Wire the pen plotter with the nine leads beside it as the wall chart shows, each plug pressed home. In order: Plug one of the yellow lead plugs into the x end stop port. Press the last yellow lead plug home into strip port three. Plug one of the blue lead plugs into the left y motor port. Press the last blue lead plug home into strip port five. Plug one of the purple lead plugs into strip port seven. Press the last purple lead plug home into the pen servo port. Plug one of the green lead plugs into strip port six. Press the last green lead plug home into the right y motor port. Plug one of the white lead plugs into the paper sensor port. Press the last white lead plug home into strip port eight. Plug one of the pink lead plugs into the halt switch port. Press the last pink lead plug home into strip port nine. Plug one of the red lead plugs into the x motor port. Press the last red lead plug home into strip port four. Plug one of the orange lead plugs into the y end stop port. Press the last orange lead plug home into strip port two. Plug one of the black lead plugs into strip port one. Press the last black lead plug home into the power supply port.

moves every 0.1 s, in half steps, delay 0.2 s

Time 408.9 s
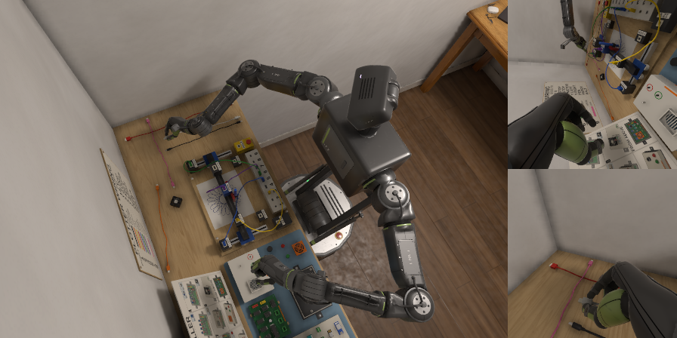C568 R422841427450582473452500588001t516536624i516559625m506545564r490542557l478541552e510793475 L513797278439574472542500409011t515472624i515434626m506457574r490460566l479461559e624768256

R539420520522470473500t501509498i501491498r500500499
R540418518524466473500t501510497i501490497m500500499l500500499
R540416518526462474500t501511497i502488496l500501499e506450521
R540414516529458478500t501513496i502486495m500501498r500501499e504456515
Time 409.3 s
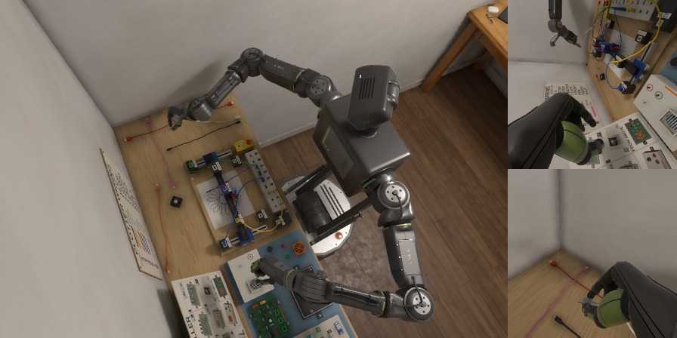C568 R430825431469592477436498577000t516536624i516559625m506544565r490543558l478541553e512783482 L513797278439574472542500409011t515472624i515434626m506457574r490460566l479461559e624768256

R537414515530454481500t501511497i502488496r500501499e503464510
R534416511531452485500t501510497i501490497l500500499e502468508
R534414511532452489500t501506498i501494498
R533416508533452491500m500499501r500499500l501499500
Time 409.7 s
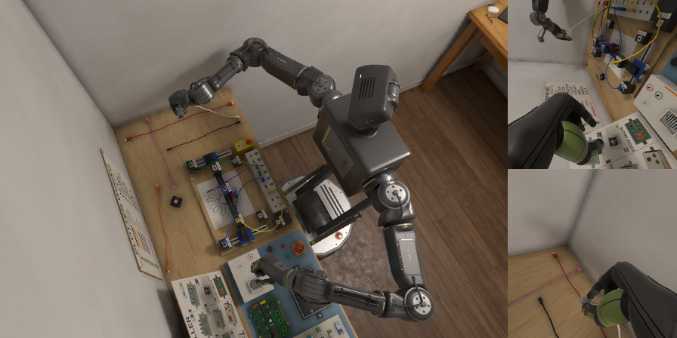C568 R438808435490599491415497553000t516536625i516558625m506545563r490543557l478542551e513774486 L513797278439574472542500409011t515472624i515434626m506457574r490460566l479461559e624768256

R531416508531452493500m500499502r500499501l501499501
R531418506531452498500
R530420504529450500500
R530426496530448502500
